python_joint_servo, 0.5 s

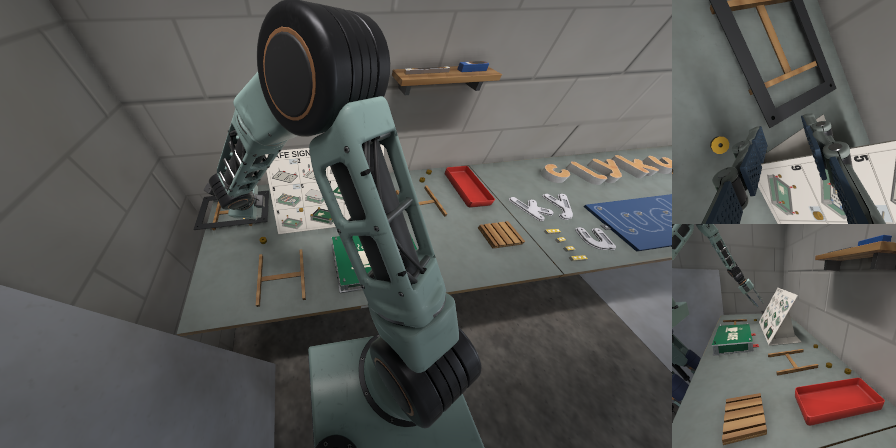R joints -24 33 19 111 -84 27 29, 551 320 145, 59 10 -80, 80 -15 58, 42. Torso joints 379. Base. Head -8 50. Camera -3 124 690, 63 -9 -77, -15 -99 0
arm.servo_j([-0.414, 0.570, 0.340, 1.931, -1.465, 0.463, 0.498])
arm.gripper.move(0.042)
torso.move(0.379)
base.move(0.000, 0.000, 0.000)
head.move(-0.147, 0.880)

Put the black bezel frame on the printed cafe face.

arm.servo_j([-0.414, 0.571, 0.340, 1.930, -1.467, 0.463, 0.499])
base.move(0.007, 0.008, 0.000)
